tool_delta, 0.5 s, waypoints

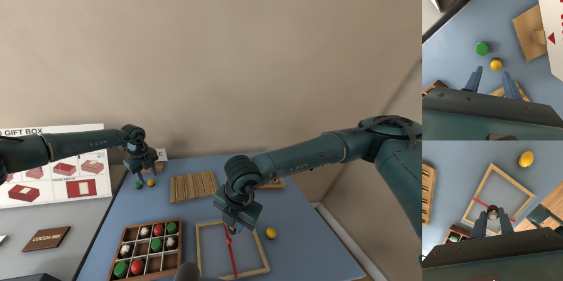R 64 425 203, 0 100 0, 80 0 -59, 26. L -266 457 409, 1 100 -2, 60 1 80, 44. Base. Camera 518, 0 55 83, 100 0 0

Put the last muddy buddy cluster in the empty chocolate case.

R337383503501499501497 L506505503499502500500 B500500500
